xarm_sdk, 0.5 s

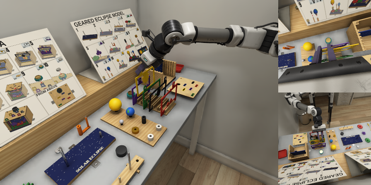R 829 -15 929, 62 10 -78, 15 -99 -1, 19. Base. Camera 348 462 1260, 60 -58 -55, -71 -70 -4
arm.set_servo_cartesian([828.8, -15.4, 928.6, -179.4, -38.9, 8.3])
arm.set_gripper_position(145)
base.move(0.0, 0.0, 0.0)

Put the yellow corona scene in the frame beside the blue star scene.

arm.set_servo_cartesian([857.0, -77.2, 1019.2, -179.6, -40.5, 8.5])
arm.set_gripper_position(0)
